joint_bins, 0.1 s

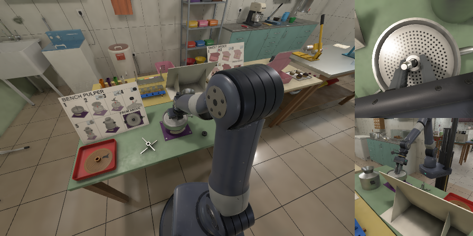R joints -23 28 98 0 27 -1, 520 194 121, 41 18 -89, 40 -92 0, 26. Torso joints 431. Camera 19 158 675, 66 3 -75, 5 -100 0

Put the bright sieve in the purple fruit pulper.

128 128 128 128 127 128 36 128
